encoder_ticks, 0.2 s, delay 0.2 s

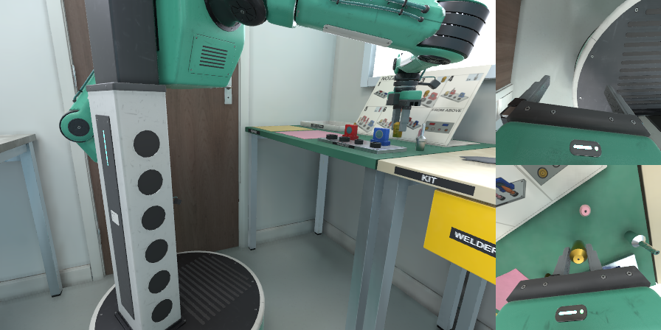R joints 56 61 -59 88 74 -90 67, 600 -469 859, 0 0 -100, -69 -72 0, 31. L joints -38 9 -10 80 0 -36 1, 83 262 362, 9 0 -100, -21 -98 -2, 110. Torso joints 623. Base. Camera -402 -665 941, 72 65 -24, 67 -74 1
2686,2744,1376,3051,2892,1027,2807,31,1612,2156,1934,2963,2048,1638,2064,110,623,0,0,2048

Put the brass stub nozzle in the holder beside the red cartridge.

2704,2758,1376,3227,2916,969,2966,20,1612,2156,1934,2963,2048,1638,2064,110,623,0,0,2048
